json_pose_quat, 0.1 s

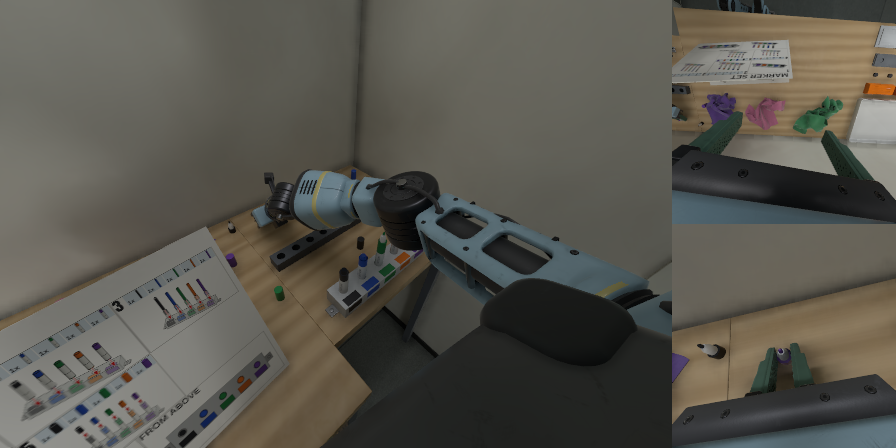R 796 -160 17, 70 12 -71, 17 -99 0, 19. L 464 374 490, 0 0 -100, 0 100 0, 110. Base. Head -31 42. Camera 183 -43 524, 63 -38 -67, -51 -86 0
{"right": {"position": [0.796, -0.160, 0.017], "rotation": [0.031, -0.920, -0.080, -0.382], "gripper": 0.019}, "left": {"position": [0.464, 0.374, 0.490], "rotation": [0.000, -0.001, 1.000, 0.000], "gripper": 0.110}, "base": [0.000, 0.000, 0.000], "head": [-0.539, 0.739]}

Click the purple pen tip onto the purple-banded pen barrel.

{"right": {"position": [0.794, -0.162, 0.035], "gripper": 0.000}}
